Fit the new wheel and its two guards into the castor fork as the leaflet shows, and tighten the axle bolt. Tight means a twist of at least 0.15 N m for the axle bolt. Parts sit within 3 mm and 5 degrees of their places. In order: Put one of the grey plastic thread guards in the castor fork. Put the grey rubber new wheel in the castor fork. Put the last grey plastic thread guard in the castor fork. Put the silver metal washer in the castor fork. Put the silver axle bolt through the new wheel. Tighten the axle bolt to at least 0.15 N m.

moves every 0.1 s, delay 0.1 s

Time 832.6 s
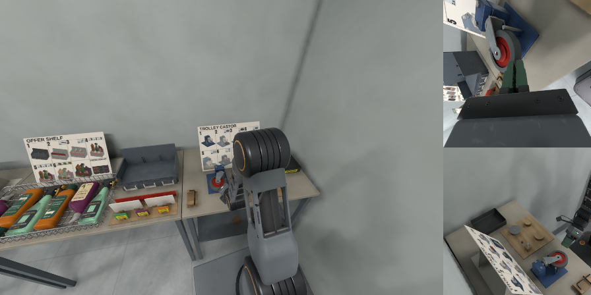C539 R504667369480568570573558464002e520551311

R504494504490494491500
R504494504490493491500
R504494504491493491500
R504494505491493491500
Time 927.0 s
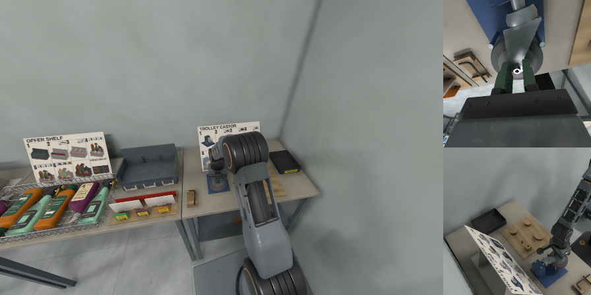C539 R494668384500600501598500519021e514562323

R500500500500454499500
R500500500500477500500
R500500500500494500500
hold
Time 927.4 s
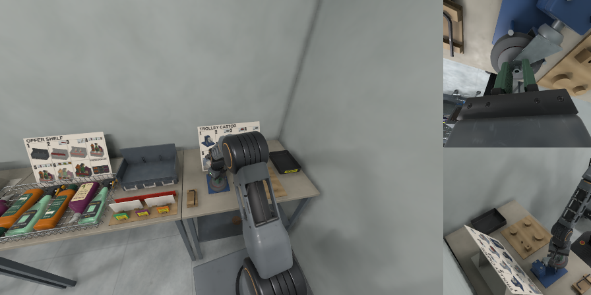C539 R494668384500600501566499575021e514562323

hold
hold
R500500500500500500496
hold
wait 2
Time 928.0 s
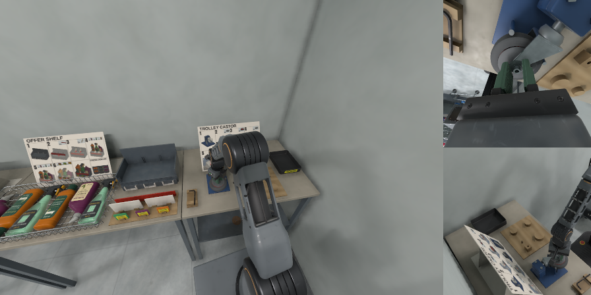C539 R494668384500600501566499575018e514562323

R500500500500500500496
hold
R500500500500500500497
hold
R500500500500500500497
hold
R500500500500500500497
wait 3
R500500500500509500500
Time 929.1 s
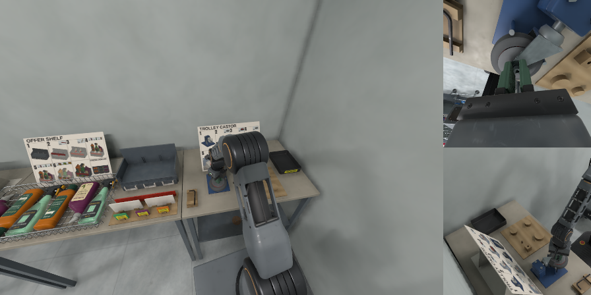C539 R494668384500600501566499575012e514562323

R500500500500525500500
R500500500500536500500
R500500500500540500500
R500500500500541501500
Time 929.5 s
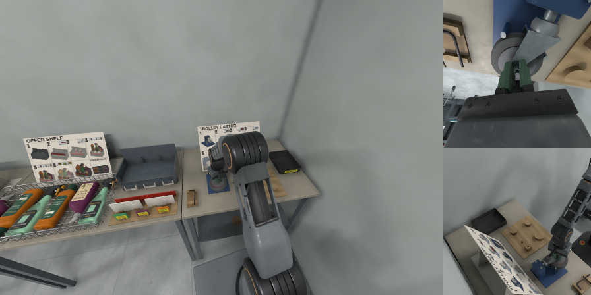C539 R494668384500600501586499551012e514562323

R500500500500540501500
R500500500500539500500
R500500500500540500500
R500500500500540500500
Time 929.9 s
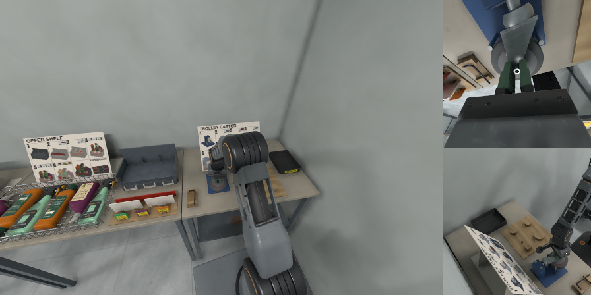C539 R494668384500600501600500493012e514562323

R500500500500540500500
R500500500501540500500
R500500500501540500500
R500500500500540501500
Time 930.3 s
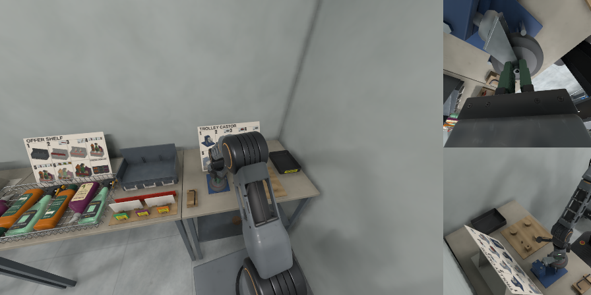C539 R494668384501600501579500438012e514562323

R500500500500540501500
R500500500500540500500
R500500500500540500500
R500500500500540500500
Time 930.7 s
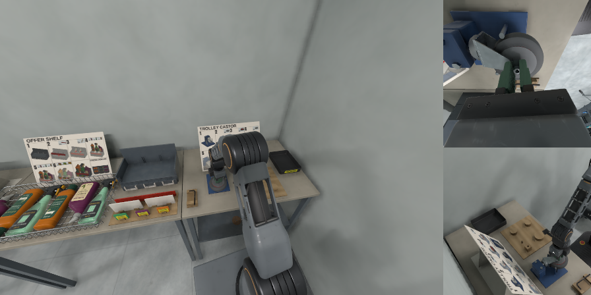C539 R494668384501600500530500405012e514562323

R500500500500540500500
R500500500501540500500
R500500500501540500500
R500500500500540501500
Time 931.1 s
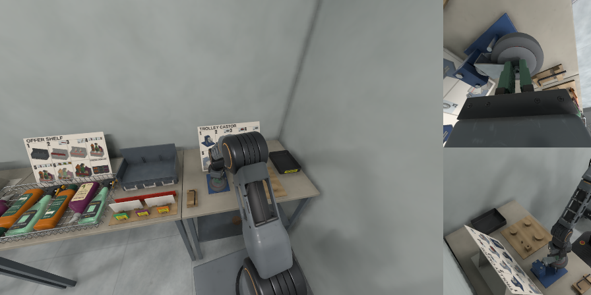C539 R494668384501600500471501404012e514562323

R500500500500531501500
R500500500500516500500
hold
hold
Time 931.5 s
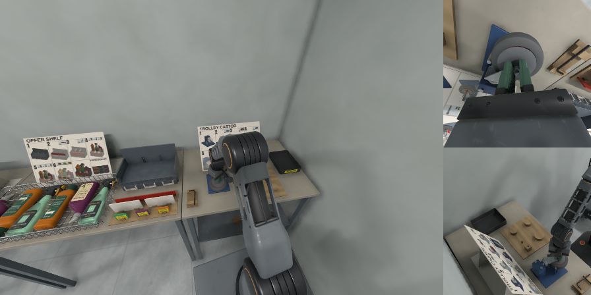C539 R494668384500600500433500425012e514562323

R500500500500500500509
hold
hold
hold
hold
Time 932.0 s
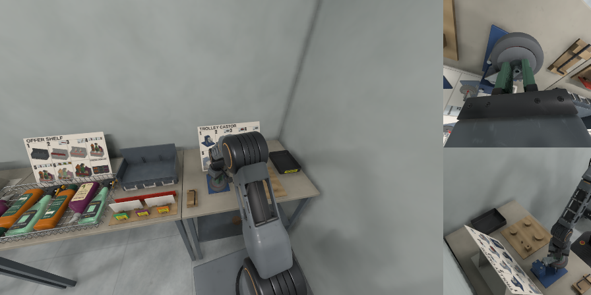C539 R494668384500600500433500426021e514562324

hold
R500500500500487500500
R500500500500463500500
R500500500500446500500
R500500500500441500500
